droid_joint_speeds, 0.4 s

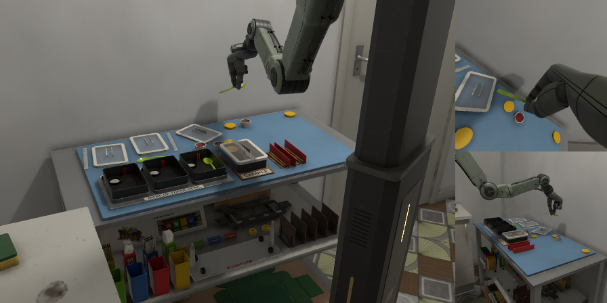R joints 39 26 81 10 -71 -16, 627 -384 1032, 1 -1 -100, 92 -40 1, 0, tips 19 44 149, 22 65 151, 8 53 87, -13 48 77. Torso joints 831. Base. Camera -414 986 1599, 55 -70 -45, -78 -62 1

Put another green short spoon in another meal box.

[-0.29, -0.31, 0.37, 0.02, -0.06, -0.04, 1.00, 0.000, 0.000, 0.000, 0.000, 0.000, 0.000, 0.000, 0.000, 0.000, 0.000, 0.000, 0.000, 0.000, 0.000, 0.000, 0.000]
